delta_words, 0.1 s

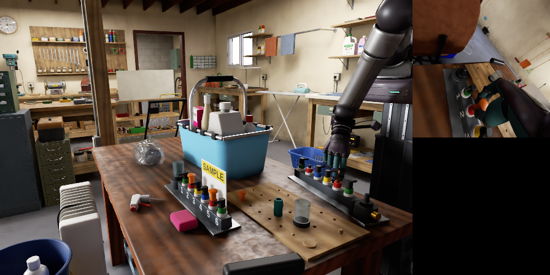R 433 344 875, -7 100 -4, -51 -7 -86, 9, tips 15 33 124, 24 56 125, 6 58 125, -10 43 56, -22 41 51. Base. Camera 435, -1 22 97, 100 3 0

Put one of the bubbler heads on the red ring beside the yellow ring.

R down 13 near 1 tipaway 0 close 9t502529488i497488495m499484492r499500499l500500500
